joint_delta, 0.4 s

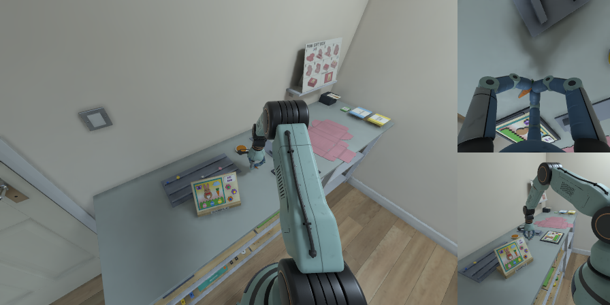R joints 33 54 79 6 41 24, 504 -325 43, 4 0 -100, 49 -87 2, 4, tips 0 -13 133, 5 3 130, -9 8 132. Torso joints 312. Base. Camera 38 164 769, 60 -41 -68, -56 -83 0

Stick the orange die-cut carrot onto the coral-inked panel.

R614527454508529383496t500504498i500500500m504495496
